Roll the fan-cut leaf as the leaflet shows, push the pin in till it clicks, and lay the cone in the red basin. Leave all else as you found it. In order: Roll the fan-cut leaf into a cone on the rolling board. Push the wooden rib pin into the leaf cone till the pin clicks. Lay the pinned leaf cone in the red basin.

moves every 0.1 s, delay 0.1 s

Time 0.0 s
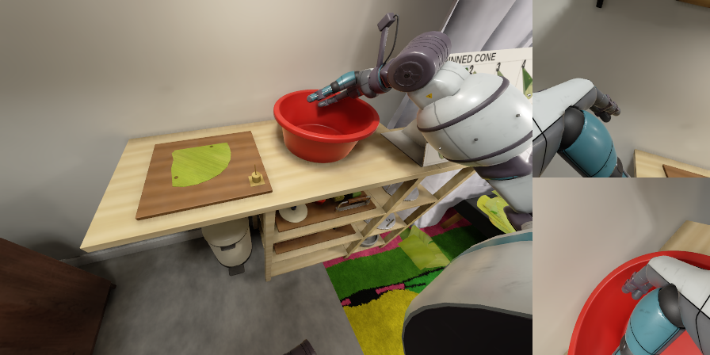C547 R541558394416550523545538581119t521486652i530630654m506630655e650580296 L375545292543550575563544435119t521513652i530370654m506370654e383616158 E471547

hold
R499490501502500501500
R499475502504500502500
R498463503506500503500
R498461503507500504500
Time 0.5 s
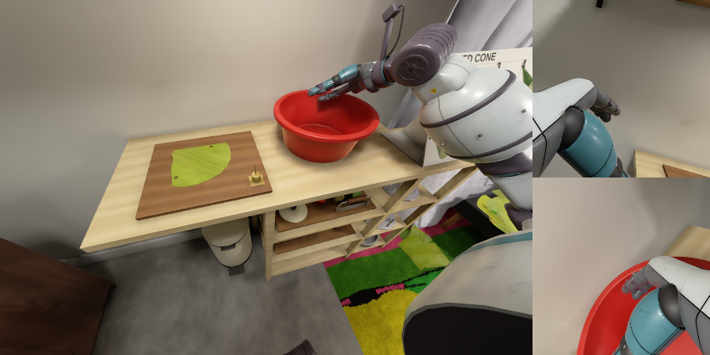C547 R541551395415547525544536582119t521486652i530630654m506630655e650579297 L375545292543550575563544435119t521513652i530370654m506370654e383616157 E471547

R498460503507500504500
R498461503507500504500
R499469503506500503500
R500486502503500502500
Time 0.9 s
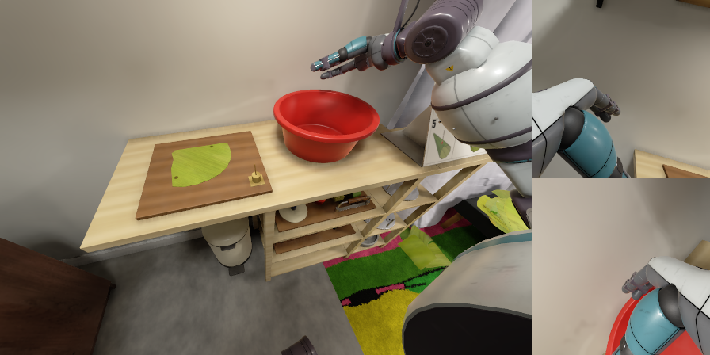C547 R539535396413540529542530585119t521486652i530630654m506630655e650573300 L375545292543550575563544436119t521513652i530370654m506370654e383616157 E471547

R500497501
hold
hold
B499501499
B493504495
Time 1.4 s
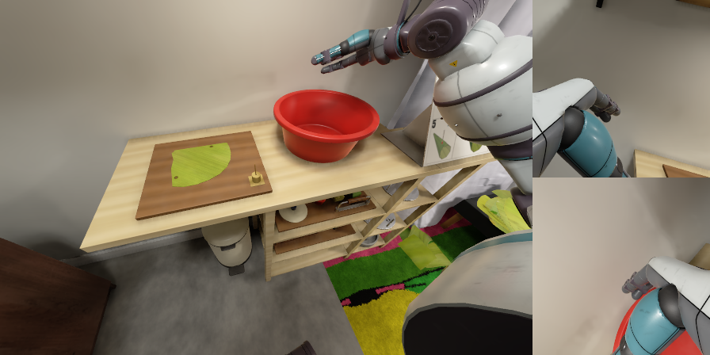C547 R539533396413539529542530586119t521486652i530630654m506630655e650572301 L375545292543550575563544436119t521513652i530370654m506370654e383616157 E471547

B483511487
B471519478
B460526470
B452532464
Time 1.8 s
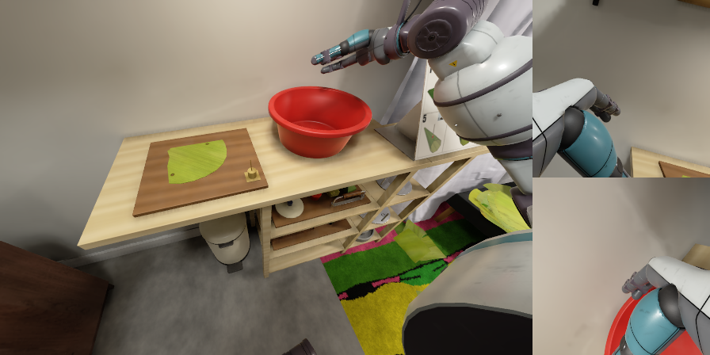C547 R539533396413539529542530586119t521486652i530630654m506630655e650572300 L375545291543550575562544435119t521513652i530370654m506370654e383616156 E471547

B447536460
B446538457
B446537458
B449535460
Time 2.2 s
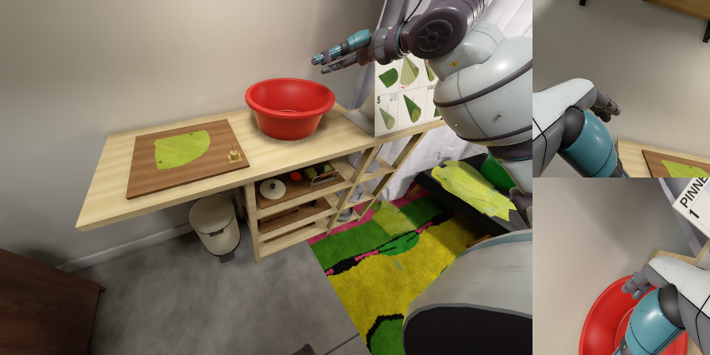C547 R539533396413539529542530586119t521486652i530630654m506630655e650572301 L375545292543550575562544435119t521513652i530370654m506370654e383616158 E471547

B455530465
B464524471
B474517480
B485510489
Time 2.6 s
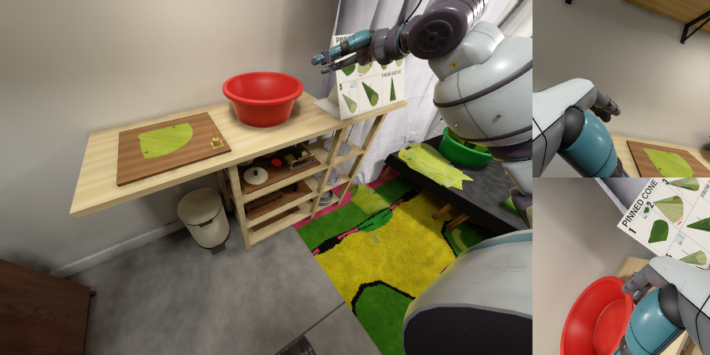C547 R540532397413538530542529586119t521486652i530630654m506630655e650573302 L375545292543550576563544436119t521513652i530370654m506370654e383617159 E471547

hold
hold
hold
hold
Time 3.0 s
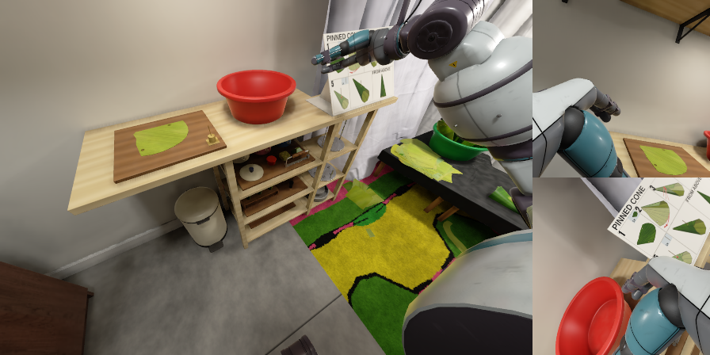C547 R539533396413539530542529586119t521486652i530630654m506630655e650572301 L375545292543550575563544436119t521513652i530370654m506370654e383616158 E471547

hold
hold
hold
hold
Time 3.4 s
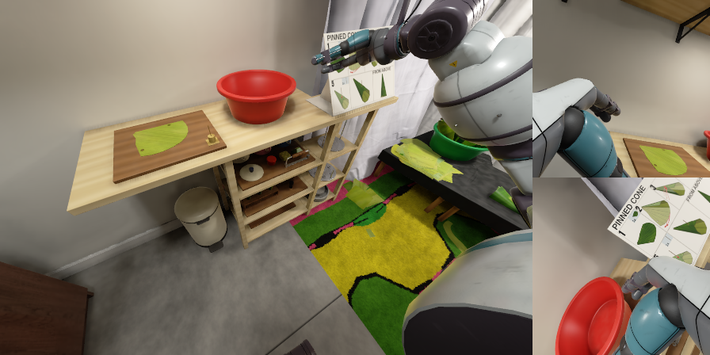C547 R539533396413539529542529586119t521486652i530630654m506630655e650572301 L375545292543550575563544436119t521513652i530370654m506370654e383616158 E471547

hold
hold
E509497
E532487
E564474
